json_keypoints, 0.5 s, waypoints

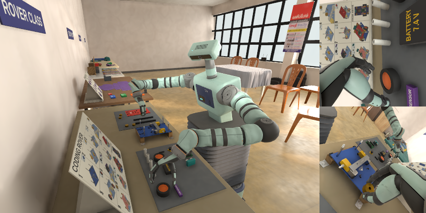R 554 -95 119, 0 -1 -100, -9 100 -1, 17, tips 12 23 104, 20 53 106, 5 53 105. L 611 439 47, 29 50 -82, -87 50 0, 69, tips 13 2 104, 20 -80 105, 5 -80 105. Base. Camera 793 921 560, -31 -88 -35, -94 34 -1
{"right": {"points": [553.0, -93.9, 238.7, 555.3, -113.2, 118.8, 551.9, -76.1, 118.5], "thumb": [12.1, 23.2, 104.4], "index": [19.9, 52.8, 105.9], "middle": [4.9, 53.2, 104.7]}, "left": {"points": [576.7, 379.7, 145.7, 572.2, 461.6, 47.3, 649.9, 417.2, 47.5], "thumb": [12.7, 1.7, 104.3], "index": [19.6, -80.2, 105.0], "middle": [5.0, -80.5, 105.0]}, "base": [0.0, 0.0, 0.000]}

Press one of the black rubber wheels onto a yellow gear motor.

{"right": {"points": [490.4, -1.4, 230.4, 498.1, -9.7, 110.4, 482.5, 6.3, 110.4], "thumb": [14.1, 37.1, 100.2], "index": [18.3, 43.1, 102.9], "middle": [4.8, 48.3, 102.9]}, "left": {"points": [576.7, 381.0, 144.7, 572.1, 462.9, 46.2, 650.2, 418.3, 46.5], "thumb": [12.8, 2.0, 104.2], "index": [19.5, -80.2, 105.0], "middle": [5.0, -80.7, 105.0]}, "base": [0.0, 0.1, 0.000]}
